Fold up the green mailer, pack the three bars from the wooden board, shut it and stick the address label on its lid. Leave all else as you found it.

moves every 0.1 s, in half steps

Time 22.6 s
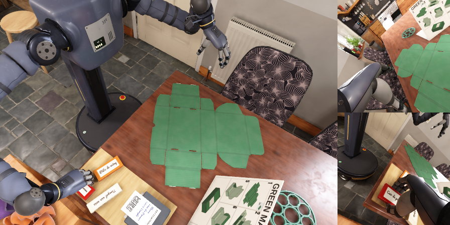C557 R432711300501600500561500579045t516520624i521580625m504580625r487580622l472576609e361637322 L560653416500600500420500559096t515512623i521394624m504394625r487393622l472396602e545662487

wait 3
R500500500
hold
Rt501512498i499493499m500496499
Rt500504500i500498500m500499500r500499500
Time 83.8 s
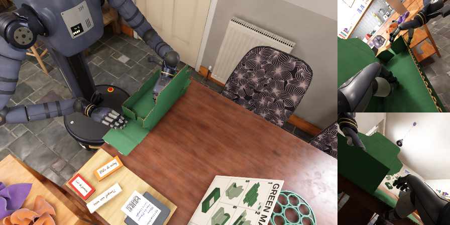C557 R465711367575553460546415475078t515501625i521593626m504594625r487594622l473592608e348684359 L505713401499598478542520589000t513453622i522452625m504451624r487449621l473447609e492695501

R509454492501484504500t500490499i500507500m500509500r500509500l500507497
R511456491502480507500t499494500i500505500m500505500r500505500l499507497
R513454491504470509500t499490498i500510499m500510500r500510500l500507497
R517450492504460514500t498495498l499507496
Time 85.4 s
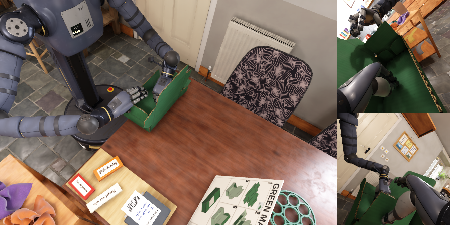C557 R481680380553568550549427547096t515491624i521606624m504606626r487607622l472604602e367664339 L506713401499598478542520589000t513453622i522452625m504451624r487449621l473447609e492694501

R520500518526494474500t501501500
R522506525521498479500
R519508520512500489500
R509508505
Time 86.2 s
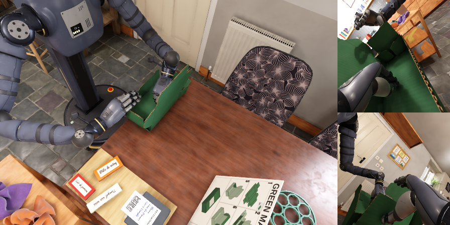C557 R474679370559557558540418540096t516492623i521606624m504606626r487607622l472604602e363671343 L506713401499598478542520589000t513452622i522452625m504451624r487449621l473447609e492694501

R449510417496500507500t500502501i500495501m500495499r500495500
R450518419496500507500t499505501i500492501m500492500r500492500l501494503
R456524429494500507500t499505500i500494500m500489500r500490500l501492504
R465526442494500507500t500508500i500491500r500489500l500494503
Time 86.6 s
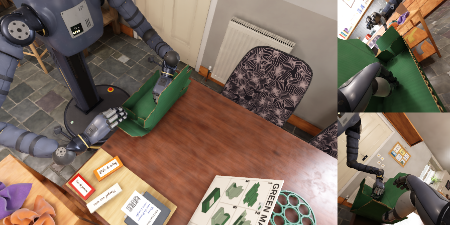C557 R463683355557561555543421543083t515498625i521596625m504595625r487595622l472596606e356664341 L506713401499598478542520589000t513452622i522452625m504451624r487449621l473447609e492694501

R471528450494500507500t500510500i500488500m500488500r500489500l500492503
R475528456494500507500t500510500i500488500m500488500r500489500l500490502
R480528461496498507500t500510500i500488500m500488500r500489500l500490502
R484528468496498507500t500510500i500488500m500488500r500488500l500487500
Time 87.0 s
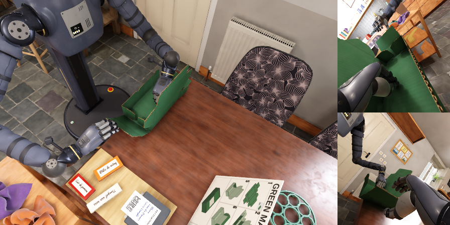C557 R457688346554566553546425546056t515510625i521581625m504581625r487581622l472584609e354662341 L506713401499598478542520589000t513452622i522452625m504451624r487449621l473447609e492694501

R493528481494500507500t500509500i500488500m500488500r500488500l500488500
R502528492494500507500t500509500i500488500m500488500r500488500l500489500
R510530501496500507500t500510500i500488500m500488500r500487500l500488500
R515528506496500505500t500511500i500488500m500488500r500488500l500488500
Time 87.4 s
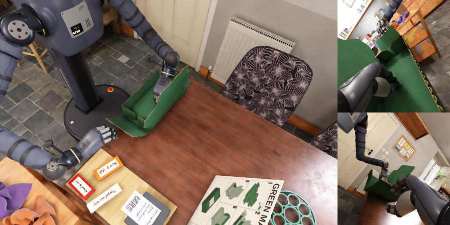C557 R456694345551570550550428549029t515522625i521566626m504565626r487565622l472568609e355662341 L506713401499598478542520589000t513452622i522452625m504451624r487449621l473447609e492694501

R513518506t500512500i500494500m500494500r500494500l500495500
Rt500504499m500499499r500496499l500496500
Rt501509497i500493498m500496498
Rt500504500i500498500m500498500r500499500
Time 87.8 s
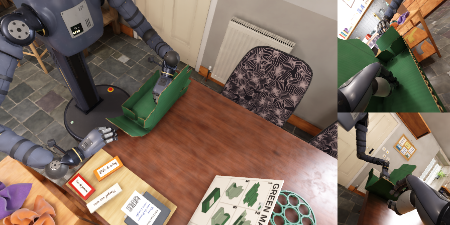C557 R457695346551570550550429550012t516532623i521558625m504560624r487560621l472562609e356663341 L506713401499598478542520589000t513452622i522452625m504451624r487449621l473447609e492694501

hold
Rt499501501
R506502500499500502500t501508497i500496498m500498499
R518500516499500504500t500501500i500501500m500501500
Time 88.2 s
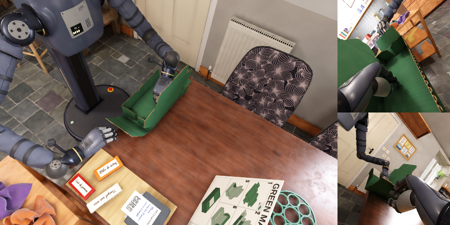C557 R458695346550571549550430550005t516537623i521557624m504558625r487560622l472562609e356663341 L506713401499598478542520589000t513452622i522452625m504451624r487449621l473447609e492694501

R532496532496500505500m500501500
R538494540495500505500i500503501
R538490540494500507500t500498500i500502500r500501500l500501500
R538490542493498509500i500501500
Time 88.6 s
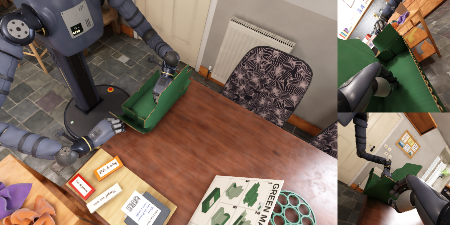C557 R465693355547575546553434553011t515534624i521560625m504560625r487560622l472562609e358663340 L506713401499598478542520589000t513452622i522452625m504451624r487449621l473447609e492694501

R538486542490498512500t500498500i500502500m500502500r500502500l500502500
R538486542488500513500m500503500
R536484541485502515500t500497500i500502500m500504500r500502500l500502500
R535488543483500516500m500504501
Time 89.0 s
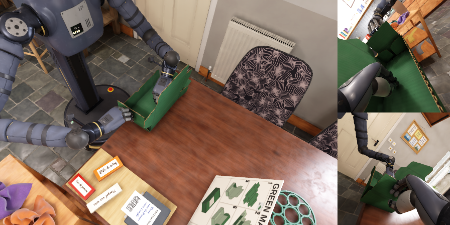C557 R471690365539584538559445559016t515532624i521562625m504562625r487562622l472565609e363660337 L506713401499598478542520589000t513452622i522452625m504451624r487449621l473447609e492694501

R537492544482500518500t500497500i500503500m500505501r500503500l500503500
R537498546482500520500
R537504546479500521500t500497500i500503500m500505500r500504500l501503500
R537508546477500523500i500502500m500504500
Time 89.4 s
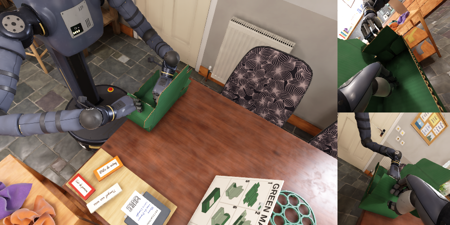C557 R478690374525593525566465566021t515529624i521562624m504567625r487566622l472568609e373655334 L506713401499598478542520589000t513452622i522452625m504451624r487449621l473447609e492694501

R536510541479500523500t500496500i500506501m500506500r500504500l500504500
R521512523485500516500t500490500i500516501m500513500r500509500l500510500
R504514501491500510500t500496500i500513501m500508500r500504500l500504500
R493514490494500507500t500490500i500519500m500509500r500509500l500510500
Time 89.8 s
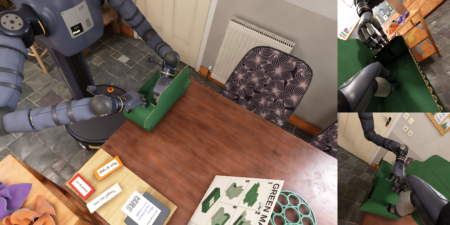C557 R480691378515598515569479569039t515522624i521574625m504577625r487573622l473575609e382652333 L506713401499598478542520589000t513452622i522452625m504451624r487449621l473447609e492694501

R493512488496500505500t500487500i500522499m500508500r500512500l500511500
R498510491497500503500i500520498m500507500
R504508495500500500500t500497500i500510499m500499500r500503500l500502499
R503512497514500487500t500496500i500508499m500503500r500504500l501502500
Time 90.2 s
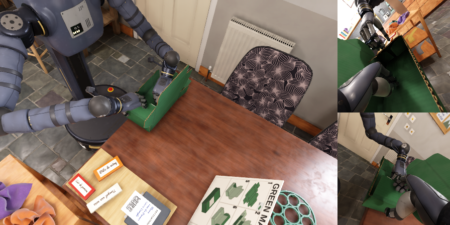C557 R479692377516598515569479570062t515511624i521593624m504583625r487583622l472584609e381652333 L506713401499598478542520589000t513452622i522452625m504451624r487449621l473447609e492694501

R500520494528500475500t500496500i500505500m500504500r500504500l500505500
R498528491532500469500i500501501m500506500
R502530494532500469500t500501500i500491502m500501501r500499500l500499500
R508536500528500475500
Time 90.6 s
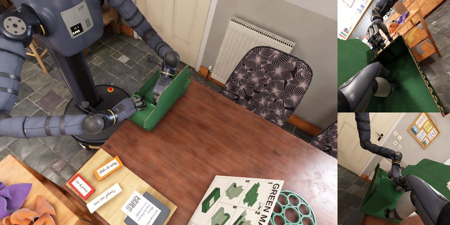C557 R479697377536586536560449561066t515508624i521591625m504586625r487586622l473586610e372661337 L506713401499598478542520589000t513452622i522452625m504451624r487449621l473447609e492694501

R513538504518502482500t500504500i500493500m500496500r500496500l500498499
R515530506497500503500i500495500m500497500r500497500l499501499
R512518508479500523500t500505500i500492500m500499500r500495500l499497499
R511514505470500533500i500494500r500495500e540456476
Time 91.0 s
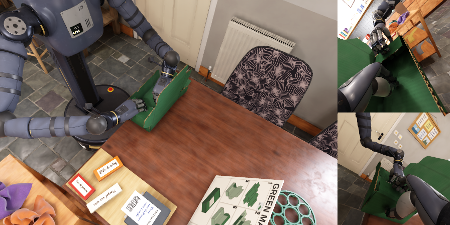C557 R480701378534588534562452563058t515511624i521584625m504584625r487583622l472584610e374664338 L506713401499598478542520589000t513452622i522452625m504451624r487449621l473447609e492694501

R508520500467500534500t500499500i500492500r500492500l500493500
R506522493468500532500t501505500i500498500m500498500r500499499l500498500
R505522491473500528500t501506500i500499500r500499500
R504514493485502516500t501508500i500499500m500497500r500499500l500499500
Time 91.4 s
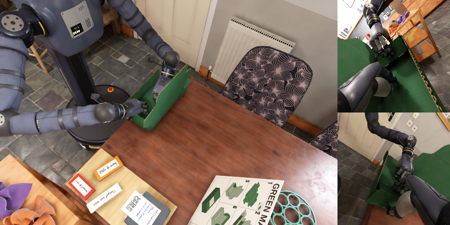C557 R480705377512599511569483570049t515517624i521579625m504583625r487580621l472580610e383656335 L506713401499598478542520589000t513452622i522452625m504451624r487449621l473447609e492694501

Rt500506499i500497500m500496500r500499500l500497500
R503506497499500504500t500505499i500496500m500496500l500496500
Rt500504500i500496500m500496500r500499500l500497500
Rt500504500i500496500m500496500l500497500
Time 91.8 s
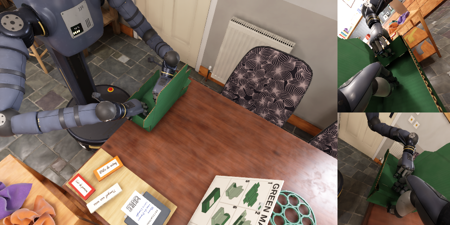C557 R480705377510599510570486570042t515521624i521576625m504579625r487578621l472576610e384655334 L506713401499598478542520589000t513452622i522452625m504451624r487449621l473447609e492694501

Rm500496500
Rt500505499i500496500m500496500r500499500l500497500
Rt500506499
Ri500496499m500496499
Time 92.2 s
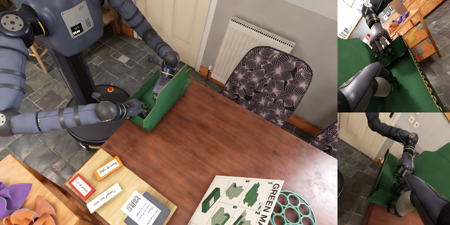C557 R480705377510599510570486570039t515522624i521574626m504578626r487578621l472573610e384655334 L506713401499598478542520589000t513452622i522452625m504451624r487449621l473447609e492694501

Rt501508499i500495499m500495499r500499500l500499500
Rt501509498
R505504497t501510498r500499500
R507508496499496502500t501512497i500495499m500496499r500499500l500499500
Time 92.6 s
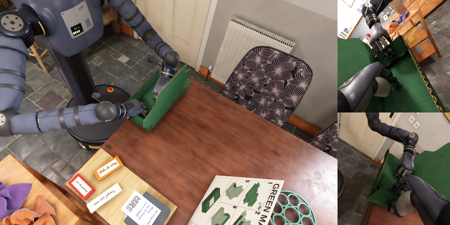C557 R480705377510599510570486570036t515524624i521572625m504576625r488577621l472572610e384655334 L506713401499598478542520589000t513452622i522452625m504451624r487449621l473447609e492694501

R514518494497490503500t501512497i500495499m500495499r500498500
R520526489495484505500t501513497i500494499
R522530488492482506500i500494499r500498500l500499500
R520526489494484507500t499513498i500495500m500498500r500498500
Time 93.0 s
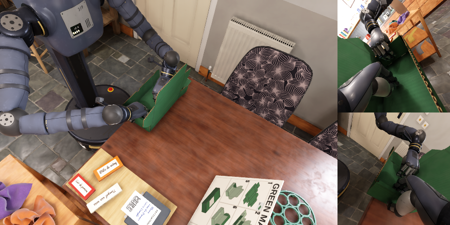C557 R482709375505600506562492578027t517528623i521568624m504571624r488575621l472571610e390656336 L506713401499598478542520589000t513452622i522452625m504451624r487449621l473447609e492694501

R514518494t498513497i500495499m500497499r500498500l500498500
R508512494t498515496i500494499m500496499r500498500
R506510493t498516496i500494499m500496500r500498500l501498500
R506510493t498515496i499493499m500497500r500497500l501498500
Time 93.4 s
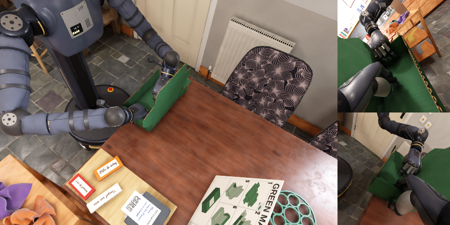C557 R482710374504600506560493580020t518532622i521566624m504568624r488572621l472569610e391657336 L506713401499598478542520589000t513452622i522452625m504451624r487449621l473447609e492694501

R505510495t498515496i499492499m500497500l500497500
R504510493t498516495i499490498m500495499r500497499
R505510491t498517495i500489497r500497499l500498500
R505510491t498518494i500488497m501494499l500498500
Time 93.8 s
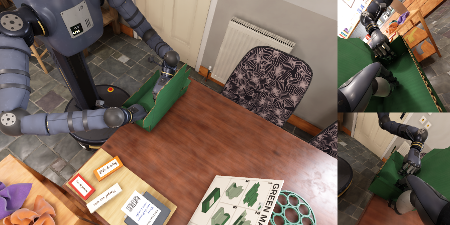C557 R481710373505600506560492580017t518535622i521566625m504567624r488568621l472566610e391657336 L506713401499598478542520589000t513452621i522452625m504451624r487449621l473447609e492694501

Rt498519493i500487496m501493498
Rt498519493i499486496m500492498r500499500l500498500
Rt498520492i499485495m500492497r500498500l501497499
Rt497521491m500492497l501497499
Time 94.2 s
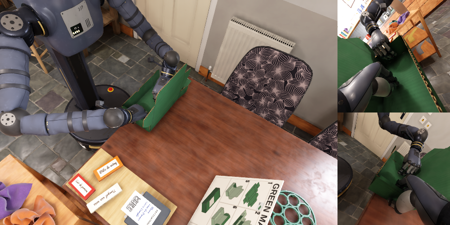C557 R481710373505600506560493580011t518537622i521562624m504563624r488567621l473564609e390657336 L506713401499598478542520589000t513452621i522452625m504451624r487449621l473447609e492694501

Rt498522491i499486496r500498500
hold
Rt498521491i499489497m500496500r500498500
Rt498522491i500488496m500495500r500498500
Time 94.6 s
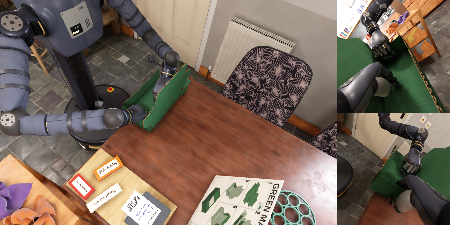C557 R481710372504600506560493580005t517540622i520558624m504560623r488564621l473562609e390657336 L506713401499598478542520589000t513452621i522452625m504451624r487449621l473447609e492694501

Rt498522490m500495499r500498500
Rm500495498r500498500
R509514498r500498500
R508522500i499488495m501494498r500498500
R508528500r500498500
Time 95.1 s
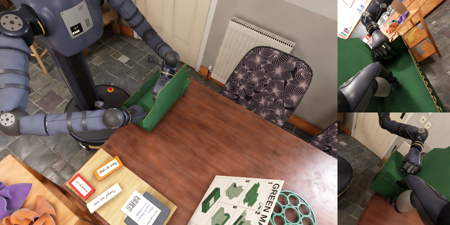C557 R481711372505600506560492580004t517540622i522558624m504559623r488562621l473562609e390657336 L506713401499598478542520589000t513452621i522452625m504451624r487449621l473447609e492694501

R509534498t502524489i499487495m500495499
R509536498499500502500
Rm500495498r500498500
R508534500
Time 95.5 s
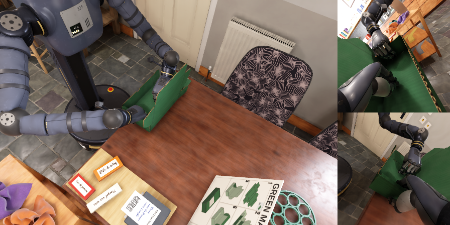C557 R481711372506600506560492580004t518540622i522558624m504559624r488561621l473562609e390657336 L505713401500598478542520589000t513452621i521452625m504451625r487449621l473447609e492694501

hold
hold
R508526500t500521491i498489496m500496499r500497499
R507520498t500516493i499492497m500498499r500498500
R507518498t499513496i499494498l499500500
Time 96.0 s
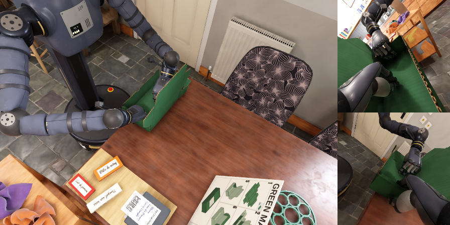C557 R481711372505600506560493580004t518540622i521558624m504560624r487561621l473562609e390657336 L506713401499598478542520589000t513452621i522452625m504451625r487449621l473447609e492695501

Rt499510497i500495499m500499500r500499500
Rt499508498i499496499m500499500r500498500
Rt499508498
Rt499507498i500497499m499500500r500499500
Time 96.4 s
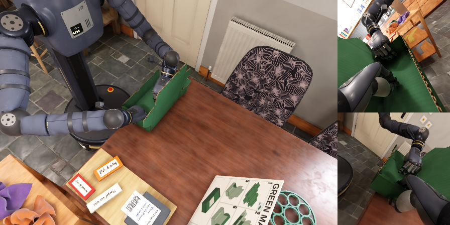C557 R481711372505600505560493580006t517539623i521558624m504560624r487560622l472562609e390657336 L506713401499598478542520589000t513452621i522452625m504451625r487449621l473447609e492695501

Rt499507498r500498500
Rt499506498i500498499m500501500 L502540509
L500506506506496502500
L496470505504490501500
L485442500493474502500
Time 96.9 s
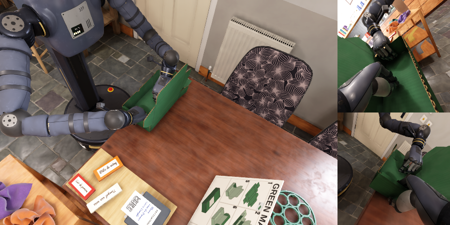C557 R482713372504600506560493580007t517539623i521559624m504561624r487560622l472562609e390657336 L505711402499598480539518590000t513452621i522451625m504451625r487449621l473447609e493694502

Rt500506498m500499500 L473434501483460501500e464524517
L463448500480454503500e441536517
Rr501497499 L464458496480450505500
L464464494480450505500
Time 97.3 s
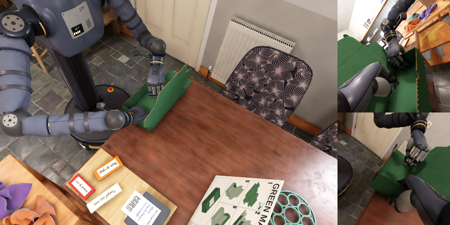C557 R482713372504600506560493580006t517539623i521559624m504561624r487560622l472562609e390657336 L499698401506595468507532595000t513452621i522451625m504451625r487449621l473447609e482701504

L462468493479452502500
L460472488479452500500e413530490
Rt501506498r500498499 L455476483479450500500e421522484
L448480471480450498500e420518473
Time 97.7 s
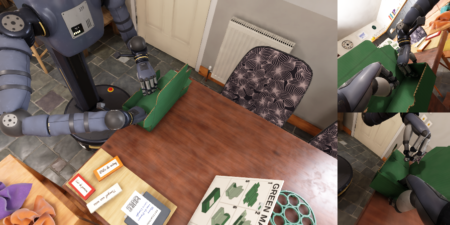C557 R482713372504600506560493580006t517539623i521559624m504561624r488560622l472562609e390657336 L490691398518589458473546584000t513452621i522451625m504451625r487449621l473447609e464707502

R500504500 L441484460480452496500e415514461
L436492446481456493500e430506453
L435504438484462489500e454500449
L439516437486468490500e474496451
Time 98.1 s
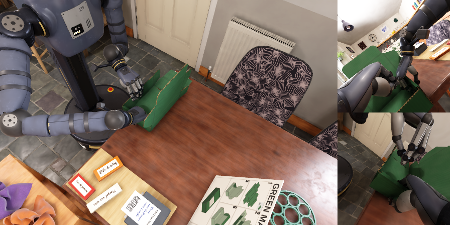C557 R482713372504600506560493580006t517539623i521559624m504561624r487560622l472562609e390657336 L477689387536581454450558564000t513452621i522451625m504451625r487449621l473447609e449709492

L449526446488474490500e487494457
L469528468491486493500e504496478
Rt501506498i500497500 L491526489497496497500e519500499
L502526501e525500507
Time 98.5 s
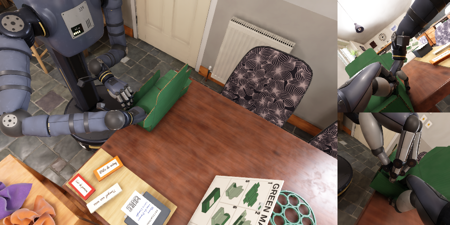C557 R482713372504600506560493580006t517539622i521559624m504561624r487560622l472562609e390657336 L470694379546576454446565554000t513452621i522451625m504451625r487449621l473447609e450708487

L502526501e523500508
Rt502507498 L502528501t506478488i497516492r500504500l499503500e523498508
Ri500496499m500499500 L502534501t505483492i498513494m501507498l500504500e521500508
L504536499t504489495i498511495m501506498e513500506
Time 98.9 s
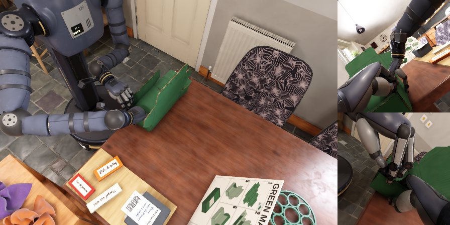C557 R481713372505600505560493580006t517539623i521559625m504561624r487561622l472562609e390657336 L470696380547575453447566553000t514449621i524452625m503448624r487452622l472449609e454708488

Lt503495498i497506498m501506499l500502500
Lt501502501i496501500m501505500
Lt502504502i497501500m501505500
Rt502508498 Li498503499
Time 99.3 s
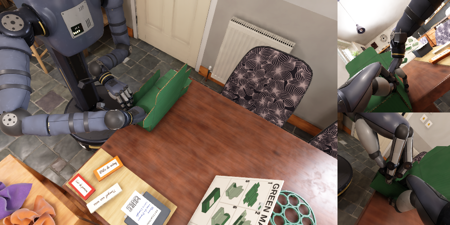C557 R481713372505600505560493580006t517539623i521559625m504561625r487561622l472562609e390657336 L470696380547575453447567553000t513450621i522452625m504447625r487453621l472451609e455708488

hold
Rt503511496i500494498m500498499 L507524496
Rt504520491i499489496m500495499r500496499 L509492498
Rt505527486i499484494m500493498r500495498l500499500 L517458505507504506500e532492482
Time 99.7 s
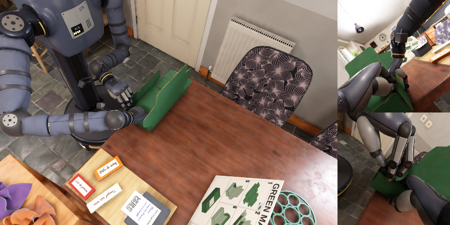C557 R481713372504600506560493580004t517540622i521559625m504560625r487560622l472563609e390658336 L470695380546577455446564554000t512451622i521452625m504448626r487453621l472451609e455708487

Rt505527486i499484493m500493497 L539450530508516509500i499501499r500496500l500498500e581486508
Ri499483493m501492497 L558470558514528510500l500496500e604482552
L570490570518536511500t503500500m500503498r500497500e597480584
L571500566518542509500i500501499e600466593
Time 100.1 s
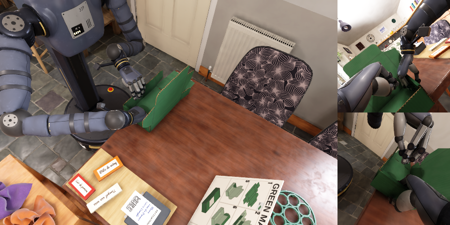C557 R482713372504600506560493580004t518541622i521559625m504559625r487559621l472562609e390657336 L482689392530584455456554572000t512452622i521453624m504448626r487449621l472448609e473704496

Rm500493497l500499500 L564510552519546505500t504498500i500502499m500504498
L556520537522550502500t504495499i500503499
L551526525522550502500
L545528517523550500500t504498500i499501499
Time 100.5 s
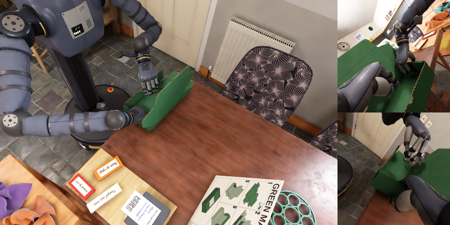C557 R482713372504600506560493580004t518541622i520559625m504559625r487559621l472561609e390658336 L494694400514591461486541590000t512451622i521453625m503448626r487449621l472447609e497690513

L541532510523552500500t503499500m501504498
L540536505521552498500
L541538503521550498500
L537544500521550500500t504496499i500502499
